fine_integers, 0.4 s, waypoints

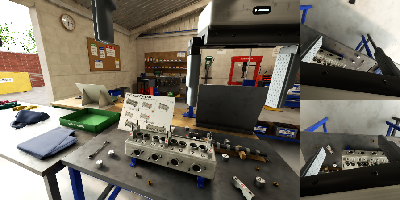R 325 -104 435, 0 0 -100, 0 100 0, 110. L 253 118 514, 0 0 -100, 0 100 0, 110. Base. Head 4 15. Camera 133 7 481, 96 7 -26, 8 -100 0
32460,-10416,43486,1,31410,3,11000,25325,11799,51427,-13,31410,6,11000,0,0,0,758,2596

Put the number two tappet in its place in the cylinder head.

32477,-10428,43491,1,31419,5,11000,25345,11780,51431,-12,31421,9,11000,11246,-117,-171,758,2598
